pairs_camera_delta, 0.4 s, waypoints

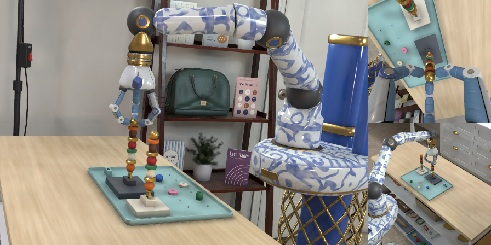R -125 6 1195, -10 98 18, -90 -17 40, 24, tips 0 -20 132, 17 10 132, -17 10 133. Camera 406, 9 -98 -18

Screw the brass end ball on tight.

position x=+0 y=+0 z=+1 rotation rx=-0.6 ry=+6.5 rz=+1.2 grip=-10 thumb thumb_x=+0 thumb_y=+5 thumb_z=+0 index index_x=-4 index_y=-2 index_z=+0 middle middle_x=+3 middle_y=-2 middle_z=+0
